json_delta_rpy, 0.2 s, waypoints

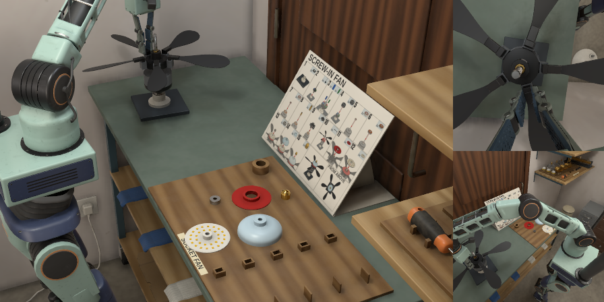R 476 467 199, -1 -1 -100, -98 -21 2, 15. Base. Camera -299 -1432 1122, 41 73 -54, 87 -49 -1

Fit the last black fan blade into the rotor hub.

{"arm": {"position": {"x": 0.0, "y": 0.0, "z": -1.0}, "grip": 0.40}, "base": {"forward": -0.1, "left": 0.2, "turn_left": 0.0}}
